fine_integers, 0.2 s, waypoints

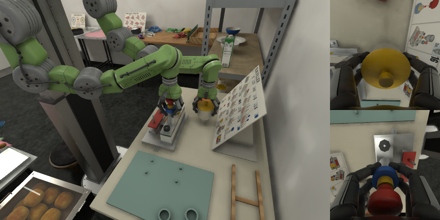R 481 14 164, 0 0 -100, -100 1 0, 15, tips 19 -15 145, 18 16 145, -18 17 146, -18 -16 145. L 616 175 82, 0 0 -100, 100 0 0, 70, tips 19 45 146, 18 -41 146, -18 -41 146, -18 45 146. Camera 682 -530 633, -31 72 -62, 93 35 -5
48073,1360,16379,22135,-22292,-3,1517,1896,-1514,14508,1842,1603,14506,-1842,1666,14562,-1842,-1638,14535,61551,17526,8234,22204,22215,-42,7005,1914,4538,14627,1842,-4067,14626,-1842,-4113,14608,-1842,4464,14636

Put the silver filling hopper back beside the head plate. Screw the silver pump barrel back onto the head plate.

47972,1291,15432,22123,-22274,-9,42,1869,-183,13919,1942,-300,13708,-1742,-619,13481,-1742,457,13637,61509,17500,8323,22221,22187,-57,5510,1880,2901,14457,1842,-1526,14150,-1842,-1545,14120,-1842,1611,14152
